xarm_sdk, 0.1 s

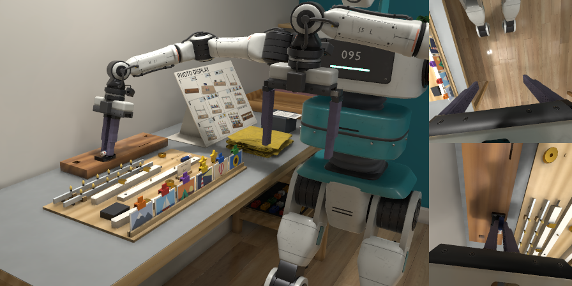R 302 -698 62, 24 0 -97, 0 100 0, 13. L 440 -5 262, 0 0 -100, 0 100 0, 128. Base. Camera 1330 347 574, -81 -50 -31, -54 84 3
right.set_servo_cartesian([302.0, -697.8, 62.1, -179.8, 13.7, -179.8])
right.set_gripper_position(85)
left.set_servo_cartesian([440.3, -5.1, 262.3, -180.0, 0.0, -180.0])
left.set_gripper_position(850)
base.move(0.0, 0.0, 0.0)

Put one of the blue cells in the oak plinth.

right.set_servo_cartesian([302.3, -698.3, 60.7, -180.2, 14.4, -180.0])
right.set_gripper_position(0)
left.set_servo_cartesian([440.4, -5.1, 262.1, -180.0, 0.0, -180.0])
